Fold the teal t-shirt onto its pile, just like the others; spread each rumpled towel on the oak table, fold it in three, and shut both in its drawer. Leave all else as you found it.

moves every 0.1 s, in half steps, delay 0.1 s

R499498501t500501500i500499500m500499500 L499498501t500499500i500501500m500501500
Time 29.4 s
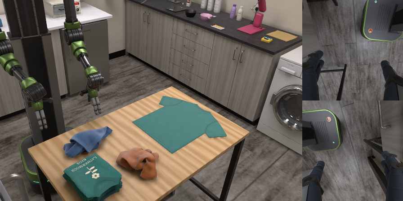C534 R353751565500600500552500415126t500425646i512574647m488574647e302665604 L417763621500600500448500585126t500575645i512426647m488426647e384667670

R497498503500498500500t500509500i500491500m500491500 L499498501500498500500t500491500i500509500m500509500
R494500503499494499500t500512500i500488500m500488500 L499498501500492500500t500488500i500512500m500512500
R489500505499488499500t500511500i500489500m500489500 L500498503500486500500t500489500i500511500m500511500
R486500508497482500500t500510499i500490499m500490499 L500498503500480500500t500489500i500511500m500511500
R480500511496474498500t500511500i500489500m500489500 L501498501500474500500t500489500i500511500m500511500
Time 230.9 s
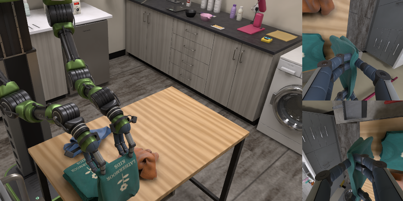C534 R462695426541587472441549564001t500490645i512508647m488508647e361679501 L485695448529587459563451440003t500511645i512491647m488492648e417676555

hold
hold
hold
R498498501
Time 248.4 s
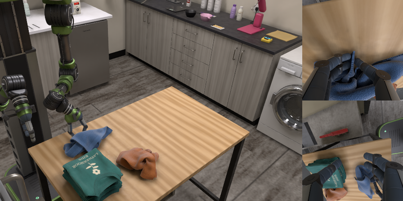C534 R377710485514598484446521582050t500466646i512533647m488533647e302712543 L415752536528591469587489548005t500511646i512488646m488489647e381712631

Lt500494500i500505500m500505500
Lt500493499i500505500m500506499
Lt500498499i500506500m500508499
Li500507499m500506498
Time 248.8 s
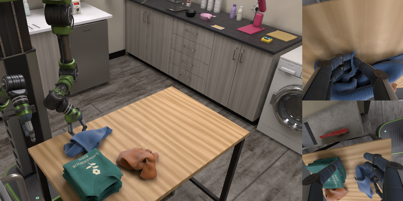C534 R377710485514598484446521582050t500466646i512533647m488533647e302712543 L415752536528591469587489548001t500509647i512490647m488491648e381712630

Li500508499m500504498
Li500508498
Lt500495498i500503498m500504498
Lt500483492i500511494m500514494
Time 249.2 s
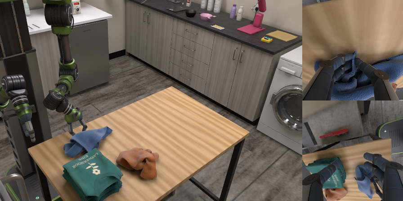C534 R377710485514598484446521582050t500466646i512533647m488533647e302712543 L415752536528591469587490548001t500511647i512493648m488492648e381712630

Lt500472484i500520489m500523489
Lt500470481i500523487m500525486
Lt500475486i500519490m500521490
L499494503t500481491i500515494m500516493
L500488504500502500500t500482492i500514494m500515494
L501480506500504500500t500482491
L502474511502504499500
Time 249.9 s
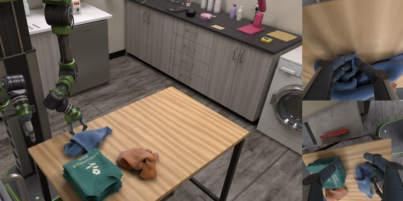C534 R377710485514598484446521582050t500466646i512533647m488533647e302712543 L415752536528591469587489548000t500510646i512493647m488494648e381712631

L502468512502506499500
L502462512502506496500
L505458513502508496500
L505454513502508496500
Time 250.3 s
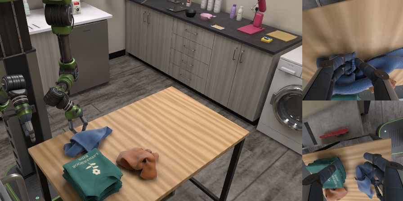C534 R377710485514598484446521582050t500466646i512533647m488533647e302712543 L415747538528591469588489545000t500510646i512493647m488494648e380712632

L505450513502508496500
L507448512502508496500
L507448512502510496500
L509446511502510496500
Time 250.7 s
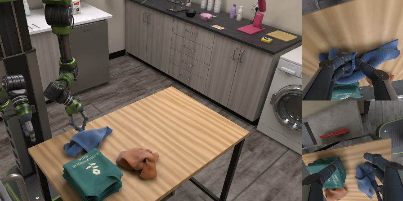C534 R377710485514598484446521582050t500466646i512533647m488533647e302712543 L416740539528591469590486541000t500510646i512493647m488494648e380712633

L510444510504514495500
L512442509504516495500
L512440509505520493500
L514436508507522492500
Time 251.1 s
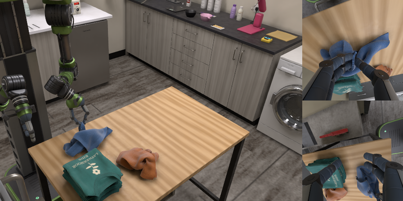C534 R377710485514598484446521582050t500466646i512533647m488533647e302712543 L418731541528591469592484534000t500510646i512493647m488494648e380712633

L516434507507524492500
L516432504507524492500
L516430504507524492500
L518430503508524491500m500515493
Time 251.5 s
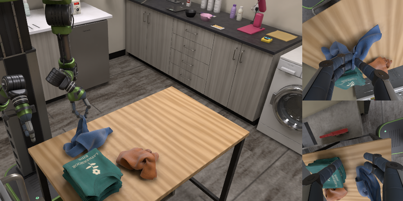C534 R377710485514598484446521582050t500466646i512533647m488533647e302712543 L421721542527591468595479522000t500510646i512493647m488494648e380712632

L521428504507524489500
L521428504507524489500
L523424503507524492500
L522424501507524492500
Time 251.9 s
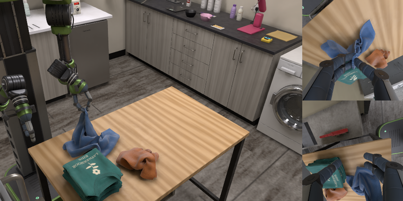C534 R377710485514598484446521582050t500466646i512533647m488533647e302712543 L424710542528591469596473508000t500509646i512494647m488494648e380712628

L522424499507524492500
L518440499505518493500
L512460500
hold
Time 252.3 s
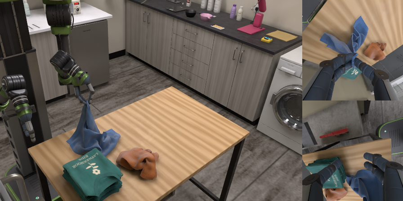C534 R377710485514598484446521582050t500466646i512533647m488533647e302712543 L428699542528591469595469495000t500509646i512494647m488494648e381712621

hold
hold
hold
hold
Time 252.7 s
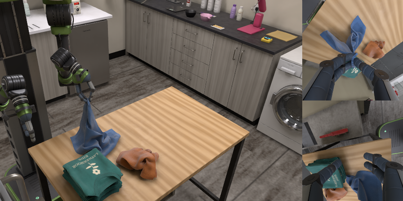C534 R377710485514598484446521582050t500466646i512533647m488533647e302712543 L428697542528591469595468493000t500509646i512494647m488494648e381712619

hold
L498500501
hold
L498500501
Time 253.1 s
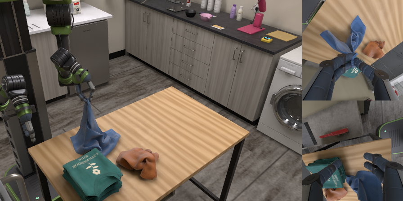C534 R377710485514598484446521582050t500466646i512533647m488533647e302712543 L428697542528591469595468493000t500509646i512494647m488494648e381712619

hold
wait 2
B500502500
B500509499
B501519499
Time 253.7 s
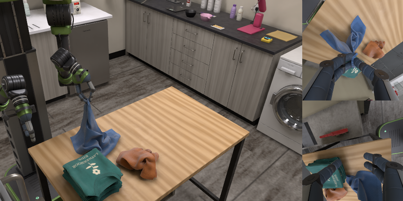C534 R377710485514598484446521582050t500466646i512533647m488533647e302712543 L428697542528591469595468493000t500509646i512494647m488494648e381712620

B502530498
B502539498
L507502508 B502547498
B502554498
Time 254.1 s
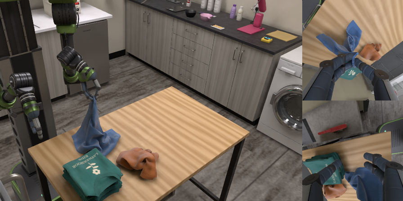C534 R384710493514598485446521582050t500466646i512533647m488533647e310712551 L436697548528591469595468493000t500509646i512494647m488494648e390712627

L498500501500502500500 B503560497
L498498501 B503564496
B503566496
Lt500483492 B503567496
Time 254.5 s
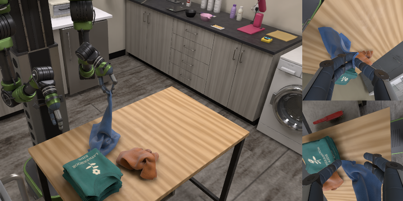C534 R403710509514598484447521582050t500466646i512533647m488533647e329712568 L455697565528591468594468491000t500509646i512494647m488494648e409712644

B504567497
B503566497
B503562497
B503556497
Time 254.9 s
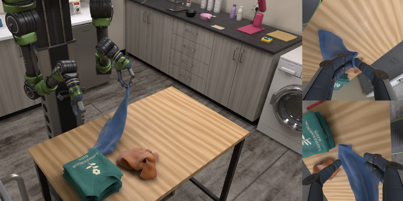C534 R424710528513598484448521583050t500466646i512533647m488533647e350712588 L477697583527591468594469490000t500509646i512494647m488494648e432712662

B503549497
B502542498
B501533498
B501524499
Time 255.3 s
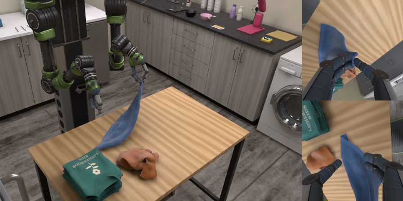C534 R440710542513598484449521583050t500466646i512533647m488533647e366712602 L494697597526591467594469489000t500509646i512494647m488494648e449712676

B501513499
B501506500
B505510499
B512522498
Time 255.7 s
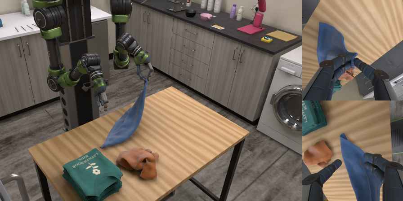C534 R445710547513598484449521583050t500466646i512533647m488533647e372712607 L499697601526591467594469489000t500509646i512494647m488494648e454712680

B519535498
B524544498
B527551497
B528553497
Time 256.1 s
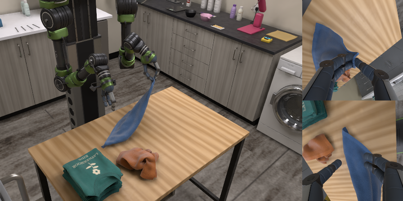C534 R458710549514598484449521584050t500466646i512533647m488533647e386712610 L512697603527591467594468489000t500509646i512494647m488494648e469712684

B527551497
B524544497
B519536498
B514525499
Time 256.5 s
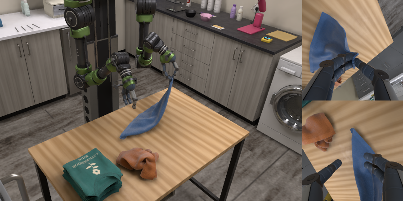C534 R482710555513598484450521584050t500466646i512533647m488533647e410712617 L537697609526591467594469488000t500509646i512494647m488494648e493712689

B507512499
hold
hold
hold
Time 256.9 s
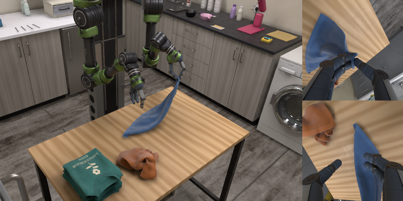C534 R490710557513598484450521584050t500466646i512533647m488533647e417712619 L544697610526591467594469487000t500509646i512494647m488494648e501712690

hold
hold
hold
hold
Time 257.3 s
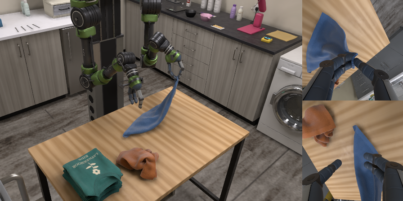C534 R488710557513598484450521584050t500466646i512533647m488533647e417712618 L543697610526591467594468487000t500509646i512494647m488494648e500712690

hold
hold
hold
hold
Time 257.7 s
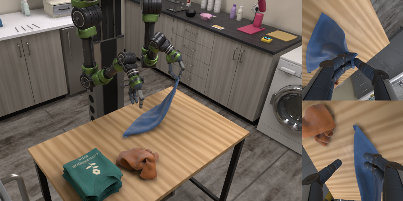C534 R489710557513598484450521584050t500466646i512533647m488533647e417712619 L543697610526591467594468487000t500509646i512494647m488494648e500712690

hold
L505506497503502501500
L512514490503504501500
L521526481506508501500
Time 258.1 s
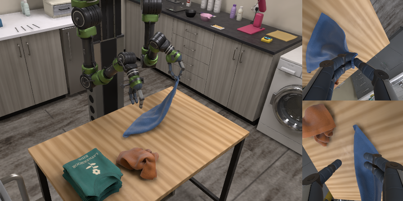C534 R489710557513598484450521584050t500466646i512533647m488533647e417712618 L543697610526591467594469487000t500509646i512494647m488494648e500712690

L530534473508510502500
L538544466513514501500
L540548462513514501500
L543552463514516503500
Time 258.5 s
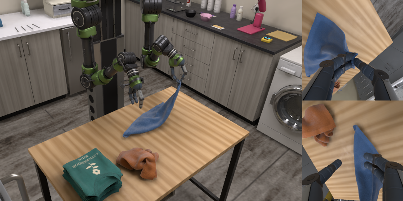C534 R489710557513598484450521584050t500466646i512533647m488533647e417712618 L548702606523593470594470481000t500509646i512494647m488494648e501712688

L543554463514516503500t500482491i500514493m500516492
L543556463514516503500
L541556464513516501500t500479489i500516492m500518491
L539558465513516501500t500476486i500519490m500521489
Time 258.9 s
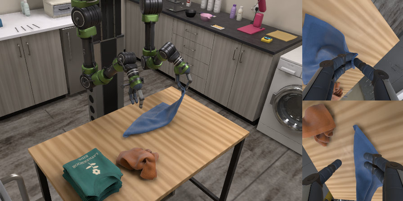C534 R489710557513598484450521584050t500466646i512533647m488533647e417712619 L554711600519595476592474471000t500508645i512494647m488494648e503712684

L538560466511514502500t500474485i500521489m500523488
L537562469512514504500t500479489i500516492m500519491
L535564470510514505500t500484493i500512495m500515493
L535564473510516505500t500481491i500513494m500517492
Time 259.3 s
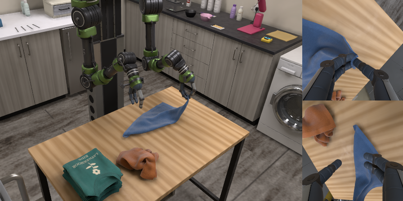C534 R489710557513598484450521584050t500466646i512533647m488533647e417712619 L561721594516597482590478461000t500508645i512496646m488494648e505712680

L531568475509516503500t500483491i500512494m500516492
L531568475508514505500t500484492i500512494m500515493
L529568474508514505500i500511494
L528570477509514506500t500483491i500512493m500516492
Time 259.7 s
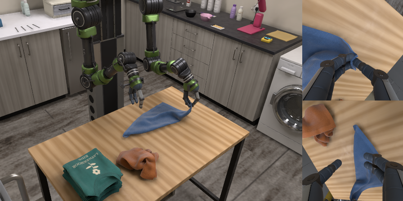C534 R489710557513598484450521584050t500466646i512533647m488533647e417712619 L566731590512598486587483453000t500507645i512495647m488494648e507711677

L526568478509514506500t500484492i500512494m500515493
L526564481508514505500t500482490i500514493m500517491
L522558483508512505500t500485493i500512495m500515493
L518548484507510503500
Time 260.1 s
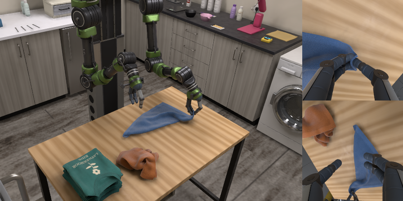C534 R489710557513598484450521584050t500466646i512533647m488533647e417712619 L570743586508599491583488446000t500507645i512495646m488494648e510710674

L512536490506508501500
L508522495
L503510498
hold
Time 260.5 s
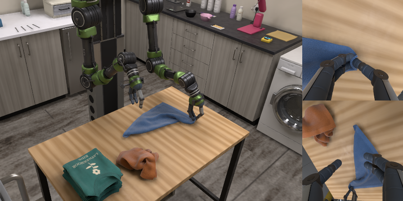C534 R489710557513598484450521584050t500466646i512533647m488533647e417712619 L573749584506600494581492441000t500507645i512495647m488494648e512709671

hold
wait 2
L497500499t500487494i500509495m500512494
L498502497t500499497i500498498m500501497
L498504497t500512500i500486500m500488499
